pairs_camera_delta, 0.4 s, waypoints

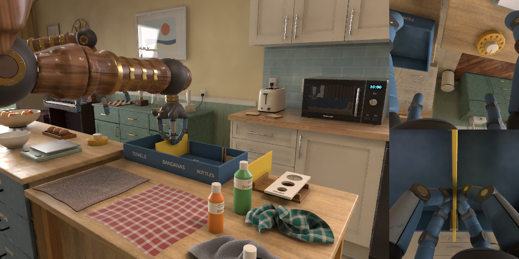R -99 52 1279, 0 97 22, -13 -22 97, 5, tips 0 -12 177, 12 1 177, 1 12 177, -11 -1 177. L -412 -122 1278, 10 89 45, -92 26 -30, 195, tips 0 110 179, 110 0 179, 0 -110 179, -110 0 179. Base. Camera 437, 0 -97 -23

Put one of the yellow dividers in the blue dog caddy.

R: position x=+0 y=+4 z=+1 rotation rx=+0.1 ry=+0.1 rz=+0.0 grip=-5 thumb thumb_x=+4 thumb_y=+23 thumb_z=-16 index index_x=-33 index_y=-18 index_z=-27 middle middle_x=-13 middle_y=-34 middle_z=-26 ring ring_x=+30 ring_y=+19 ring_z=-25 | L: position x=+0 y=+0 z=+0 | base forward=+0 left=+0 turn_left=+0.0
